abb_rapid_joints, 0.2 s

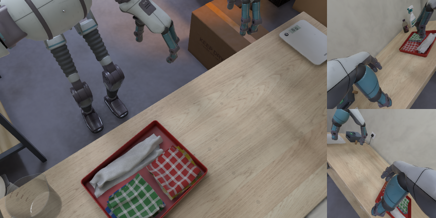R joints 132 29 -84 125 72 -85 78, 576 88 1155, 0 0 -100, 94 34 0, 100, tips 21 -2 153, 30 117 155, 6 118 155. L joints 126 81 -79 120 88 -71 22, 630 370 1155, 0 0 -100, -94 33 0, 100, tips 21 2 154, 30 -117 155, 6 -118 155. Torso joints 429. Base. Camera 1067 -233 1790, -41 29 -87, 58 81 0
T_ROB_R: MoveAbsJ [132.4,29.1,-84.2,125.0,71.6,-84.7,77.6], vmax, fine, tool0;
T_ROB_R: g_MoveTo 99.6;
T_ROB_R: Set_thumb [20.9,-2.4,153.3];
T_ROB_R: Set_index [30.1,117.5,155.1];
T_ROB_R: Set_middle [5.6,117.7,155.0];
T_ROB_L: MoveAbsJ [126.3,80.8,-79.4,119.8,87.7,-70.8,21.6], vmax, fine, tool0;
T_ROB_L: g_MoveTo 100.0;
T_ROB_L: Set_thumb [21.3,2.4,153.5];
T_ROB_L: Set_index [29.9,-117.4,155.0];
T_ROB_L: Set_middle [5.5,-118.5,154.9];
Set_torso [429.0];
Set_base [0.0,0.0,0.0];

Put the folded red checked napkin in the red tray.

Stop;
